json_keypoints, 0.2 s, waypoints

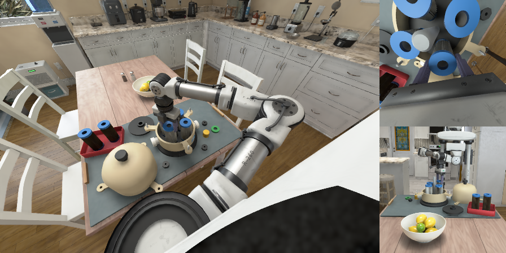R 640 -129 190, 0 0 -100, -80 -60 0, 59. Base. Head -27 49. Camera 240 -35 652, 58 -30 -76, -45 -89 0
{"arm": {"points": [640.0, -128.2, 309.8, 671.8, -105.3, 189.8, 608.6, -152.3, 189.9]}, "base": [0.0, 0.0, 0.000], "head": [-0.471, 0.855]}

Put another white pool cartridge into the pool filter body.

{"arm": {"points": [639.7, -127.8, 309.2, 667.7, -108.1, 189.2, 612.4, -149.2, 189.3]}, "head": [-0.469, 0.855]}
